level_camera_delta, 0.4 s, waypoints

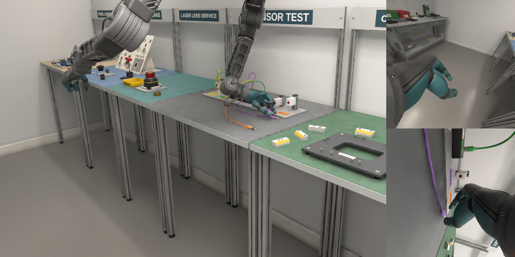R 316 512 1584, 61 59 -53, 66 0 75, 15, tips 15 26 124, 15 68 125, 7 43 74, -10 40 66. L -468 333 1477, 12 79 60, 99 -4 -15, 15, tips 15 -26 124, 15 -68 125, 7 -44 75, -10 -40 66. Base. Camera 539, -2 34 94, 100 6 0

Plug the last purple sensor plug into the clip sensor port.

R498514499500499500500t500500500i500500500m500500500r500500500 L500500500500500500501t500500500i500500500m500500500r500500500 B500500500
